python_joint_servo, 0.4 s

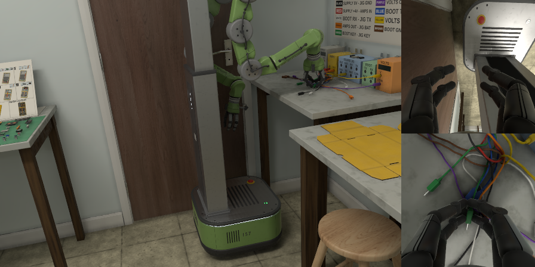R joints 5 -14 14 116 157 130 167, 417 -129 873, 22 37 -90, 86 -51 0, 0, tips 18 -7 146, 18 6 146, -18 14 147, -18 -11 146. L joints -9 -42 3 92 159 81 -105, 56 192 600, -25 0 -97, 0 -100 0, 50, tips 18 33 146, 18 -33 146, -18 -33 146, -18 33 146. Torso joints 745. Base. Camera -407 -1714 1305, 14 93 -35, 98 -19 -10
right.servo_j([0.087, -0.250, 0.244, 2.028, 2.734, 2.264, 2.912])
right.gripper.move(0.000)
right.move_thumb(0.018, -0.007, 0.146)
right.move_index(0.018, 0.006, 0.146)
right.move_middle(-0.018, 0.014, 0.147)
right.move_ring(-0.018, -0.011, 0.146)
left.servo_j([-0.155, -0.729, 0.060, 1.612, 2.780, 1.410, -1.836])
left.gripper.move(0.050)
left.move_thumb(0.018, 0.033, 0.146)
left.move_index(0.018, -0.033, 0.146)
left.move_middle(-0.018, -0.033, 0.146)
left.move_ring(-0.018, 0.033, 0.146)
torso.move(0.745)
base.move(0.000, 0.000, 0.000)

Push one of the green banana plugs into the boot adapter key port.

right.servo_j([0.137, -0.302, 0.258, 2.071, 2.720, 2.304, 2.846])
right.move_thumb(0.018, -0.006, 0.145)
right.move_index(0.018, 0.002, 0.145)
right.move_middle(-0.018, 0.009, 0.145)
right.move_ring(-0.018, -0.007, 0.145)
left.servo_j([-0.156, -0.729, 0.060, 1.612, 2.780, 1.409, -1.835])
left.move_index(0.018, -0.033, 0.147)
left.move_middle(-0.018, -0.033, 0.147)
left.move_ring(-0.018, 0.033, 0.147)
